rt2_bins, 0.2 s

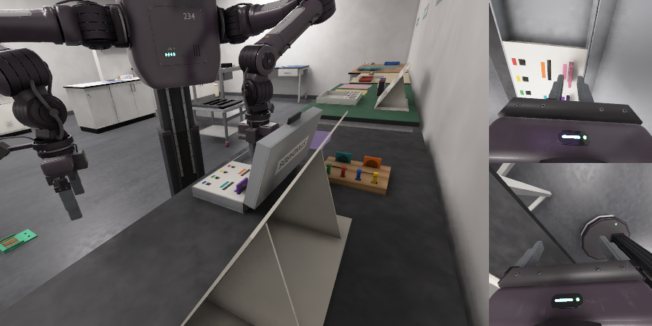R 348 -364 93, 0 0 -100, -100 0 0, 110. L 396 107 83, -1 0 -100, 88 47 0, 26. Base. Camera 959 -244 388, -80 43 -42, 49 87 -5

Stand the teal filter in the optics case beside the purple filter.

0 128 128 128 128 128 128 0 128 135 160 128 128 121 195 128 128 128
